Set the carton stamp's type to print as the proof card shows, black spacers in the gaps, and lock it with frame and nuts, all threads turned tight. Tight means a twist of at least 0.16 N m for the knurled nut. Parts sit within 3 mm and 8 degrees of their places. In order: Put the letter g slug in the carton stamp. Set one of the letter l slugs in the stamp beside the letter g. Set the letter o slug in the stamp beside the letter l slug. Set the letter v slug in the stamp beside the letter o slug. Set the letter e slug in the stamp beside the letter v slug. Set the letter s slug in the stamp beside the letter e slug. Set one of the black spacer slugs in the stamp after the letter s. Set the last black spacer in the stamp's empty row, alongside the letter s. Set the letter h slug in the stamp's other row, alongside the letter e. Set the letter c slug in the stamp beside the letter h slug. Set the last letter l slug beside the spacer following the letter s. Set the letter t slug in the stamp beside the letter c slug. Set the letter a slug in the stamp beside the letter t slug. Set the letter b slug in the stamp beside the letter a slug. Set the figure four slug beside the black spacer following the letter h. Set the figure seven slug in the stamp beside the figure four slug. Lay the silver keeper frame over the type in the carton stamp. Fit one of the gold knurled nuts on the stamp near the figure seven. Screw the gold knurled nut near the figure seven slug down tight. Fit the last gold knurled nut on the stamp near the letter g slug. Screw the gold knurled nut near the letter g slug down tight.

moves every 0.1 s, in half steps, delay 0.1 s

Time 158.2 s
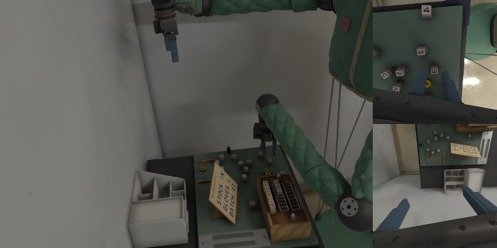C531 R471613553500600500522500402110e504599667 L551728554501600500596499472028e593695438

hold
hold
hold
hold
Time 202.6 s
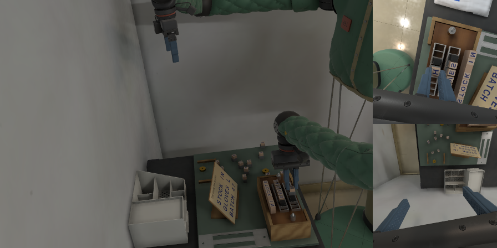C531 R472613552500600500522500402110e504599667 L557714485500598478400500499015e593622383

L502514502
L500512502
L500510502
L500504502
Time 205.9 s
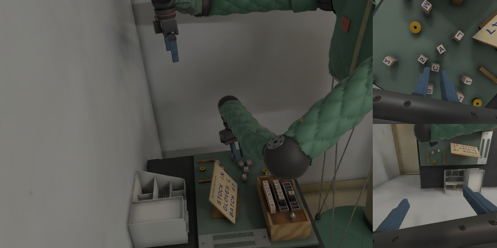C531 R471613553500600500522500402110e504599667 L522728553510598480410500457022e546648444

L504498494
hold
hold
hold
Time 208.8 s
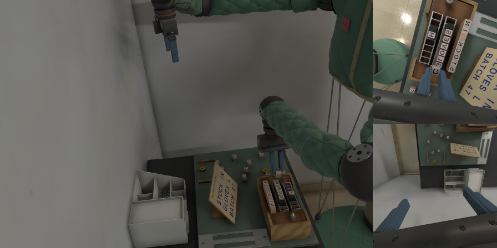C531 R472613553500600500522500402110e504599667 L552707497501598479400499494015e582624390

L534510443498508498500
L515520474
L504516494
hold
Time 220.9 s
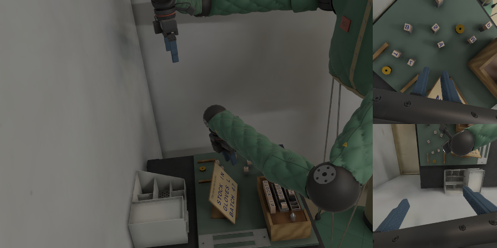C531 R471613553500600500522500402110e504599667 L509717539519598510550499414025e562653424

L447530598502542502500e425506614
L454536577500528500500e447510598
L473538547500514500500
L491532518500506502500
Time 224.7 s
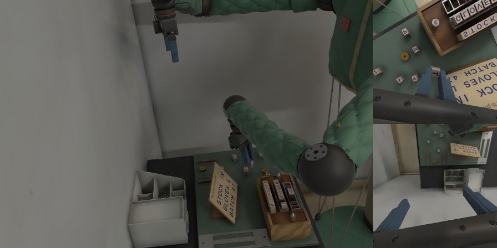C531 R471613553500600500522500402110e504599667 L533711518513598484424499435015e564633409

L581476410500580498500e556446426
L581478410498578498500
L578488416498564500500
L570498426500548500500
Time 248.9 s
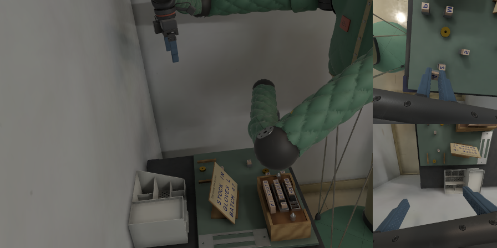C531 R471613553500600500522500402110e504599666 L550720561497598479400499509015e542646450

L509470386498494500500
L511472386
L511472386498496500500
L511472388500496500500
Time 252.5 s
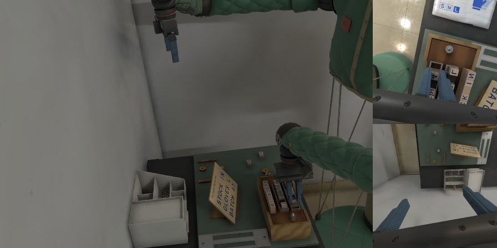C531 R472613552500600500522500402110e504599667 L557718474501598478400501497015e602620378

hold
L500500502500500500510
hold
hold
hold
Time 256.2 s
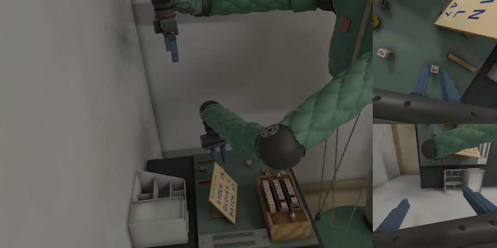C531 R471613553500600500522500402110e504599667 L502728546507598480405500469025e542640444

L504508498
L504520498
L504524500
L502520500498500500485
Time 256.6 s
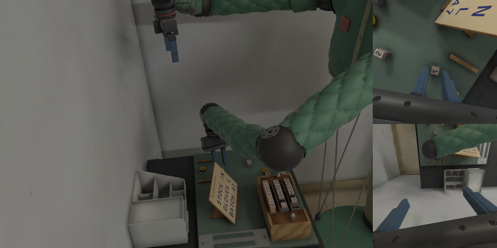C531 R471613553500600500522500402110e504599667 L502732546507598480405500469025e543642445

L502512498
hold
hold
L504496500
L504484498
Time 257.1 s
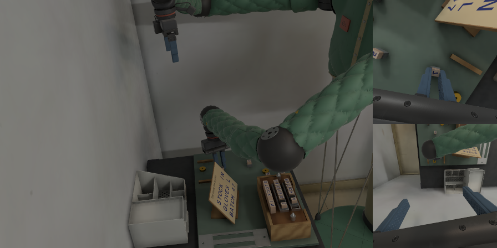C531 R471613553500600500522500402110e504599667 L502734546507597479405500469015e543643446

L504464496502498500500
L508436490502484500500
L517414479500466500500e503474470
L535416459498440500500e520482447
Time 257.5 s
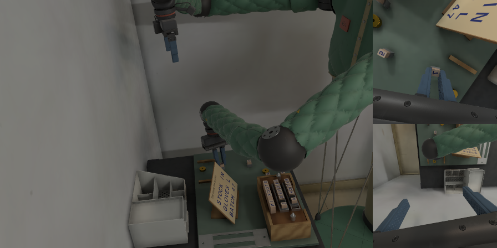C531 R471613553500600500522500402110e504599667 L503726545508598480407500464015e543640442

L548428439500418500500e542500427
L558454426500410500500e562516414
L564472418500406498500e575522408
L566486418500406498500e585524407
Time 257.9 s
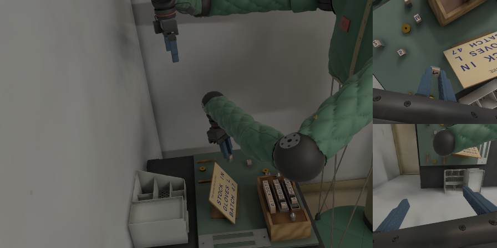C531 R472613553500600500522500402110e504599667 L512711533517598487440499420015e552638426

L566494418500406498500e595522405
L564494420500406500500e601516409
L562494416500404500500e611510409
L560494418500406500500
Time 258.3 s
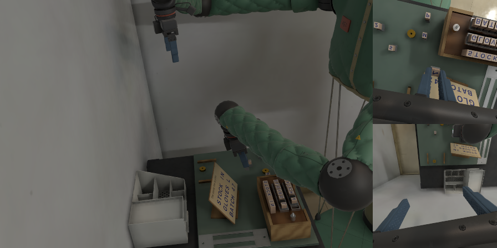C531 R471613553500600500522500402110e504599667 L528709513521598504517500401015e580642399

L562494418500406498500
L562494418500406498500
L560494416500406500500e630478428
L558494414500406500500e630466434
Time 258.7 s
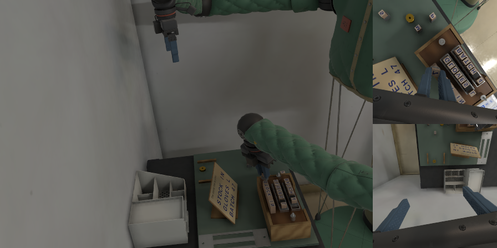C531 R472613552500600500522500402110e504599667 L541708495514598517578500437015e609640381

L556494418500412500500
L556498420500426500500
L552502424500446500500
L538510447500470500500
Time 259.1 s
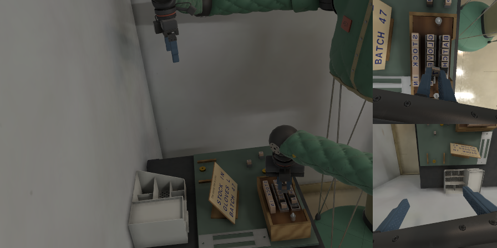C531 R472613552500600500522500402110e504599667 L553708476501597522600500493015e637630370

L519514473
L508508492498498498500
hold
hold
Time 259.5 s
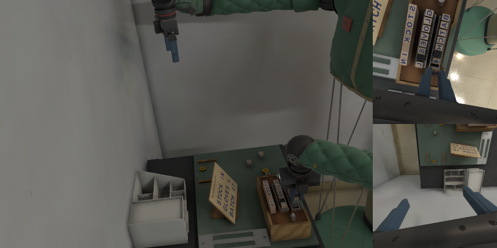C531 R471613552500600500522500402110e504599667 L557710470500598522600499502015e642628369

hold
hold
L502498502
L502498504
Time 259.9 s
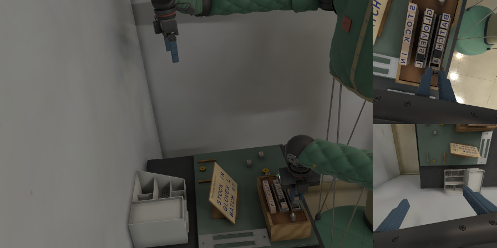C531 R472613552500600500522500402110e504599667 L557710470500598522600499502015e642628369

L500498506
hold
hold
hold
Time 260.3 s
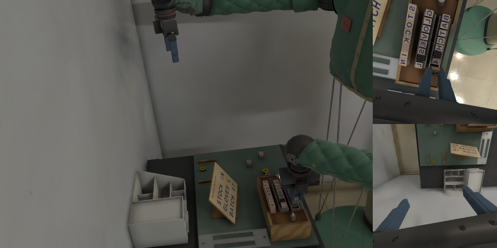C531 R471613552500600500522500402110e504599667 L557710471500598522600499502015e641629369

L502506504500500502500
L502516504
L502520504
L500518504
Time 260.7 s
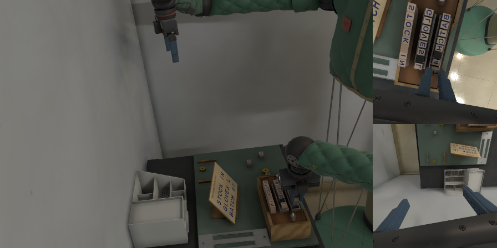C531 R472613552500600500522500402110e504599667 L557712471500598522600500502015e641630369

L500516502
L502514502
L500512502
L500510502
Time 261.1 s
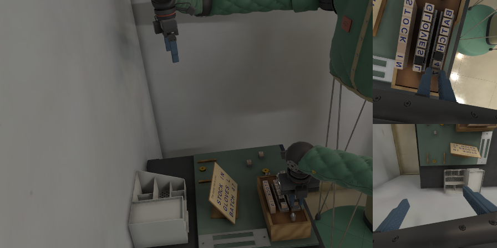C531 R472613552500600500522500402110e504599667 L557717471500598522600500502015e641632370

L500504502
L500500502
hold
hold
L500500502500500500510
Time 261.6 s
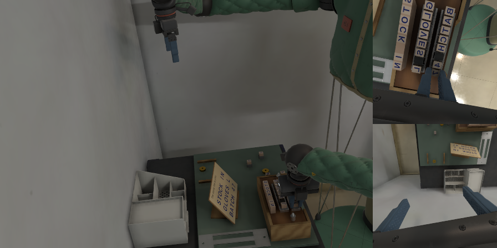C531 R472613552500600500522500402110e504599667 L557718471500598522600500502015e641632370

hold
hold
hold
L502488502
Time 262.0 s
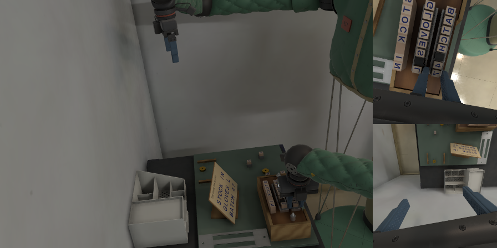C531 R471613552500600500522500402110e504599667 L556719471500597522600500502025e640632370

L502476502e490490498
L498458500
L488438498
L460444495498514500515
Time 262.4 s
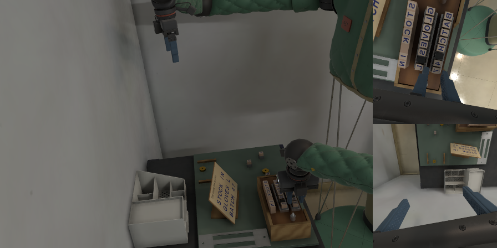C531 R472613552500600500522500402110e504599667 L555710471499597522600500502025e640628369

L424478490494538500500
L398506485492558502532
L391516481490570502500e393524533
L393518479488574504526e393516535
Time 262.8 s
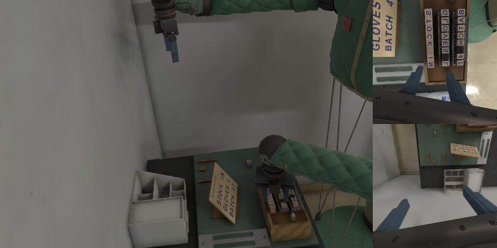C531 R471613552500600500522500402110e504599667 L538709468505598517595500469057e628632372

L395516481490576506500e401514537
L395516483490578508510e403512541
L391516481492578510500e409510543
L389522481494578512500e415510542
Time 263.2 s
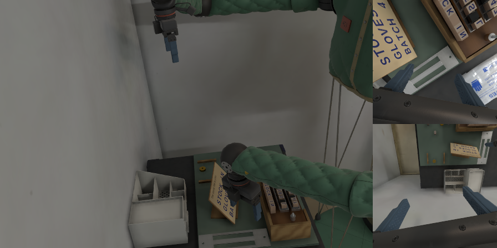C531 R472613552500600500522500402110e504599667 L511714463507600505557500418085e603634382

L389528483494578512500e419510544
L404540487494570510500e429514544
L424552488496554510500e443520542
L450554493498534508500
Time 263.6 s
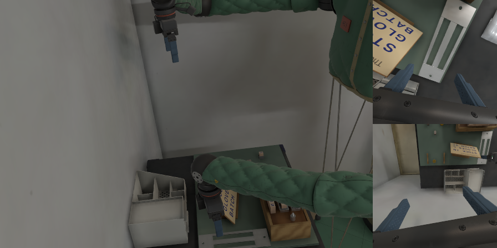C531 R471613552500600500522500402110e504599667 L489723459502600500508500400085e590636390

L482540499500514504500
L498526500
hold
L502498502
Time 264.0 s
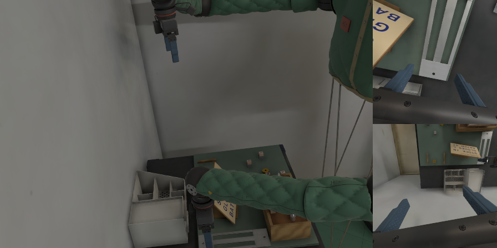C531 R472613552500600500522500402110e504599667 L486730459500600500502500400085e588638392

hold
hold
L502506502
L502514500
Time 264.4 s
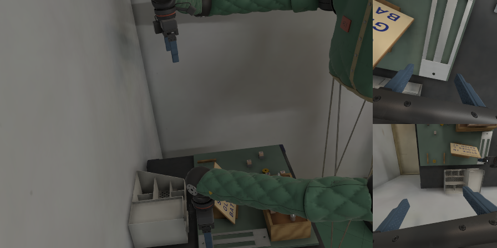C531 R472613552500600500522500402110e504599667 L486730459500600500502500400085e588639392

L502526500
L502534500
L504532500
L502518500500500502477
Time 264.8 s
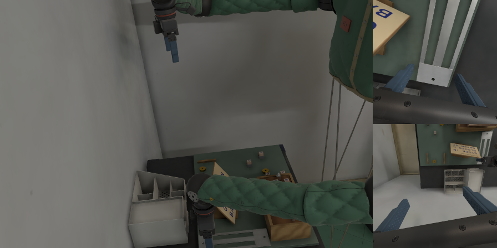C531 R472613552500600500522500402110e504599667 L486737458500600500502500400085e588641393

L500506502
hold
hold
hold
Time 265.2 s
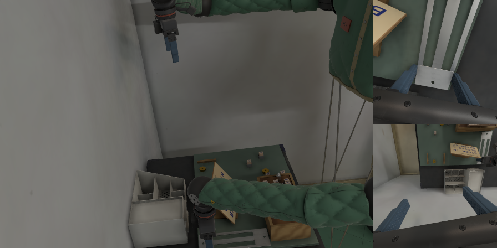C531 R472613552500600500522500402110e504599667 L486739458499600500502500400071e588643393

L502498502
L502496502
L502484502
L502466500
L502436500e488476496
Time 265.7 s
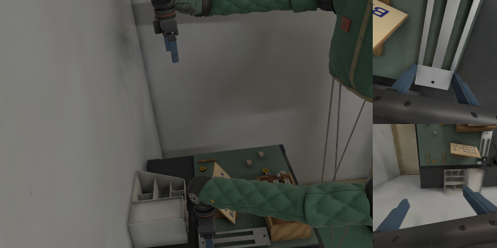C531 R471613552500600500522500402110e504599667 L486736458499600500502500400071e589642393

L502410502e488464492
L504394504500506498500e490460490
L512388508500514498500e494460488
L531394521500532500500e500460486
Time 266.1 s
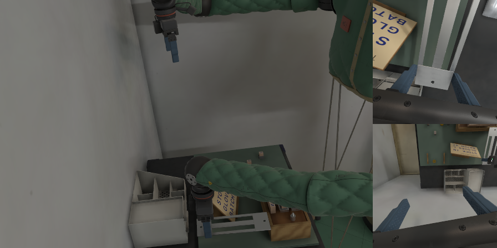C531 R472613552500600500522500402110e504599667 L487714459499600500497500400071e590632388

L549408537500550500500
L569442550500556498500
L584470564500560498500
L592494567500562498500e504496496
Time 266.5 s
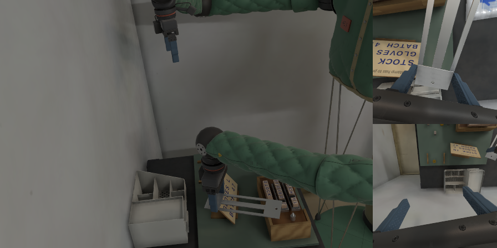C531 R472613552500600500522500402110e504599667 L501701469499600500456500410071e594626384

L592506565500560498500
L590510565500560500500
L592512567500562500500
L592512565498560498500
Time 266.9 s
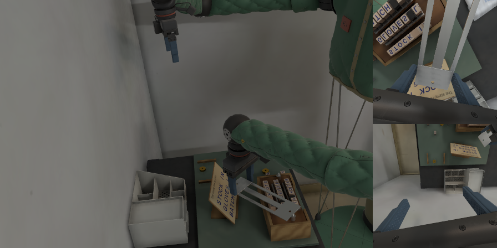C531 R472613552500600500522500402110e504599667 L521703483499600501420500440071e596626383

L594512567498562498500e484510510
L592512567500562500500e482510513
L586514564500558500500e480516517
L580524558500546498500e479524521
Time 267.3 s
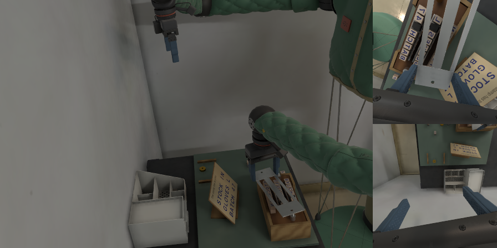C531 R472613552500600500522500402110e504599667 L541707498499600500401499483071e593629385

L569532548500530498500e481530523
L545532531500516500500
L520526515
L506514504
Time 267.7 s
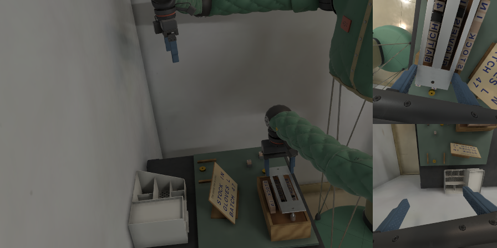C531 R471613552500600500522500402110e504599667 L551714505500600500400500498071e591635388

hold
hold
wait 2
L500500502500502500500
L500504500
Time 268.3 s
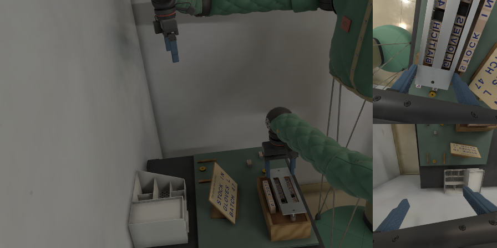C531 R472613552500600500522500402110e504599667 L552714505500600501400500498071e591635388

L502504500
L502502502
L502504502
L502504500
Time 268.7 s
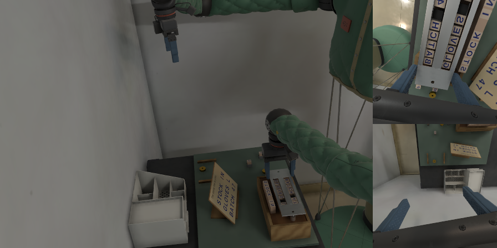C531 R472613552500600500522500402110e504599667 L551716505500600501400500499071e592635388

L502502500
L502502502
hold
hold
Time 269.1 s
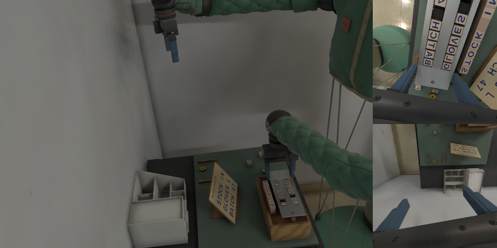C531 R472613552500600500522500402110e504599667 L552717505500600501400500499071e592636388

hold
hold
hold
L500496498
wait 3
